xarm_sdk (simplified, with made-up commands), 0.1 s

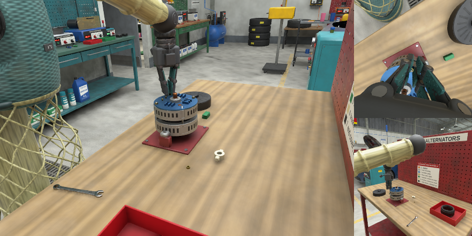R 686 -132 149, 0 -1 -100, 91 42 0, 9. Camera 802 -954 424, -10 90 -42, 100 9 -4
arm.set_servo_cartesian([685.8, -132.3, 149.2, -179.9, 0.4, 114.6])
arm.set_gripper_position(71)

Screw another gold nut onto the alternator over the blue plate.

arm.set_servo_cartesian([691.3, -132.8, 146.9, -179.9, 0.4, 87.9])
arm.set_gripper_position(56)
